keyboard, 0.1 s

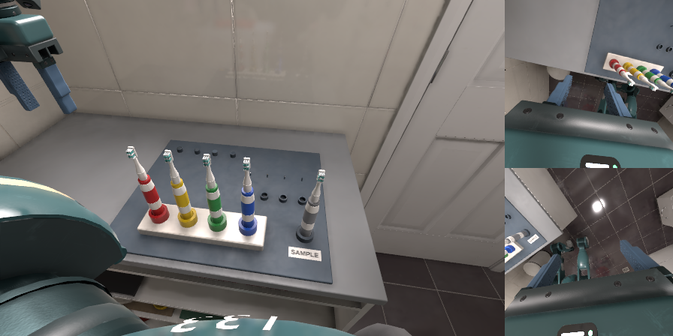R 413 144 107, 0 100 0, 88 0 -48, 110. L -336 176 353, 0 100 0, 99 0 -15, 60. Base. Head 29 42. Camera 485, 0 67 74, 100 0 0

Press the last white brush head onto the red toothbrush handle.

esc
